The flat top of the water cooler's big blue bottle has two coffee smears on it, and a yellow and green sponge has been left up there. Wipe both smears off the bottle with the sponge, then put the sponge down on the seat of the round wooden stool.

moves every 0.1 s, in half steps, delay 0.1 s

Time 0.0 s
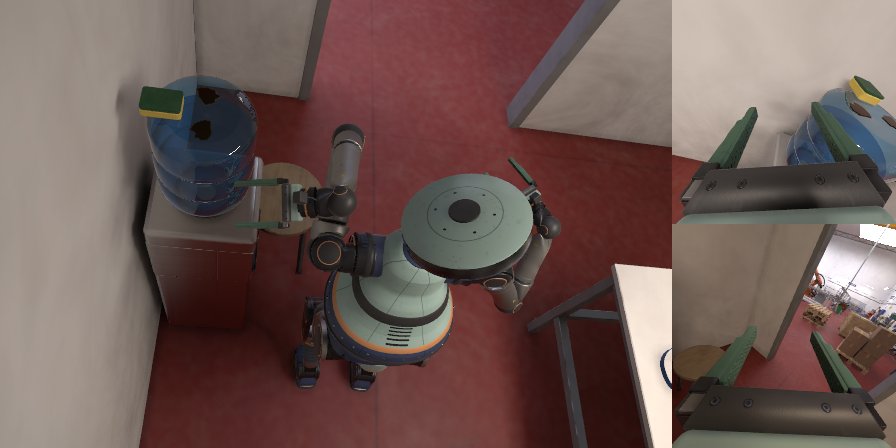C562 R692845479449508586581471551080e715902393 L499788399405530503489458590080e567802459

hold
R500496500 L500494500
R500482500e500482500 L500482500e500482500
R500466500e499466498 L500468500e500466500
R500454500e501456502 L500456500e500456500
R500450500e507452505 L500448500e500454497
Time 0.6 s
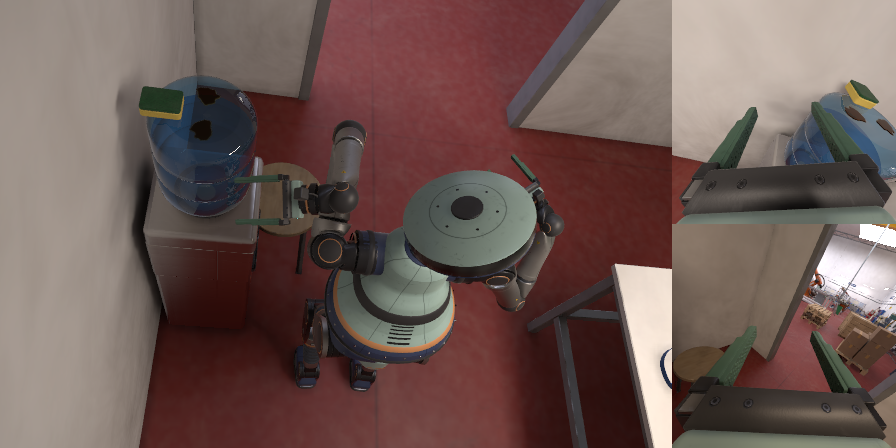C562 R692839479449507586581471551080e716898393 L499783399405530503489458590080e566799459

R500452500e505454503 L500452500e500456497
R500454500e504456502 L500456500e500458500
R500458500e500458500 L500458500e500458500
R500462500e496462498 L500460500e500460500
R500470500e489466494 L500470500e500464503
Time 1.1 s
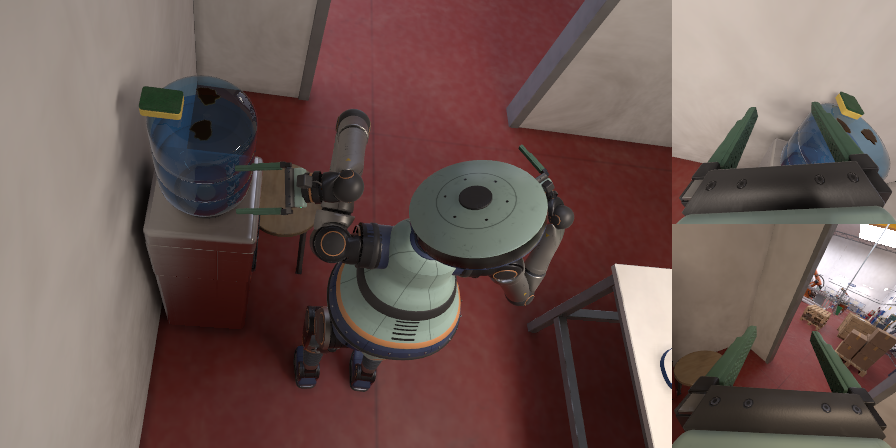C562 R692827479449508586581471551080e717885394 L499770399405531503489458590080e566786459

R500484500e488478492 L500484500e501476504
hold
hold
hold
hold
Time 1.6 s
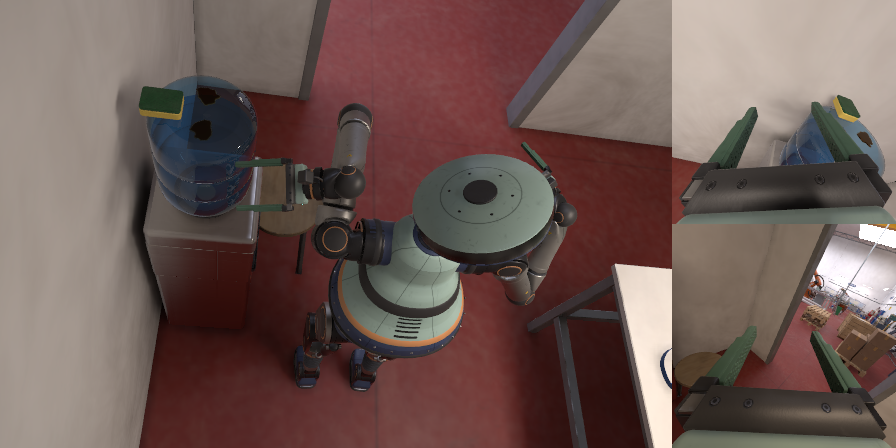C562 R692824479449508586581471551080e715881392 L499767399405530503489458590080e567781459

L489502518498502494500
L474504541492504488500
L461506565489508481500
L451506581486510475500
L447506588484512472500
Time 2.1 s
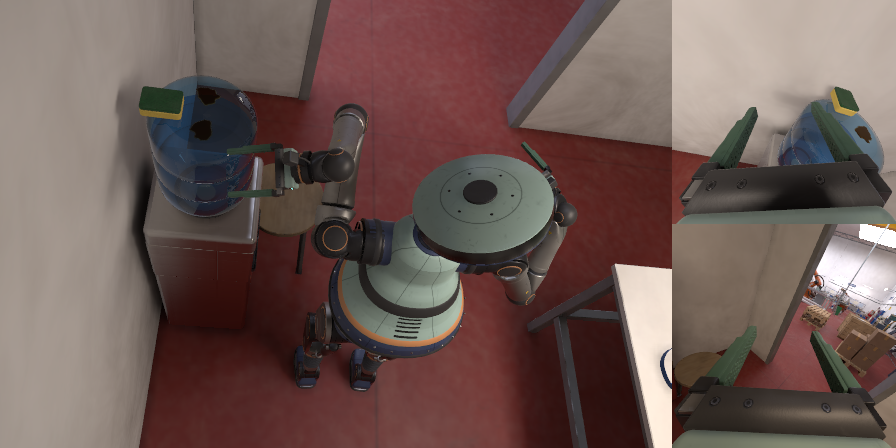C562 R692824479449508586581471551080e715881393 L492768409409541505489464593080e565784461

L447506588484512472500
L448506590485512473500
L448506590485512473500
L448506590484512472500e477484491
L448506590485512473500e474474485
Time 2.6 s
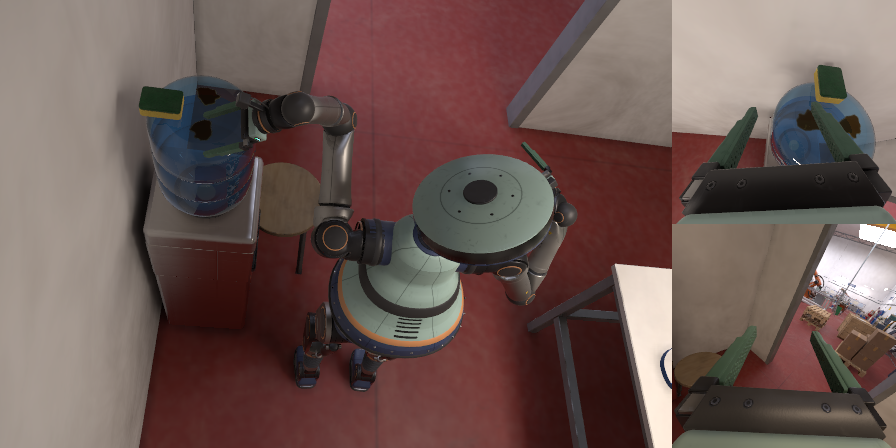C562 R692824479449507586581471551080e715881393 L478770433424564505491482598080e557786463

L448504587486512475500e465470480
L450504586485512473500e461460473
L455504573488510476500e460460469
L466500556491508484500
L476498539494506490500
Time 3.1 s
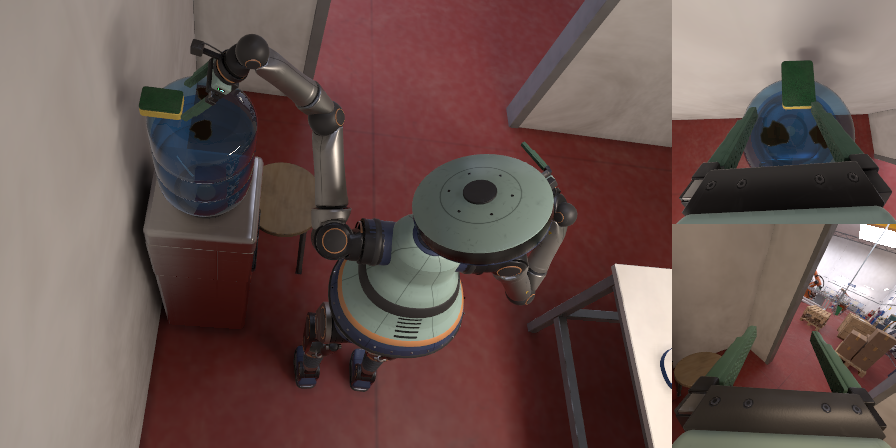C562 R691824479449507586581471551080e715881393 L465771455441581501498497600080e548778457

L485498526496504493500
L492498515
L495500507500502497500
L497500503500502500500
hold
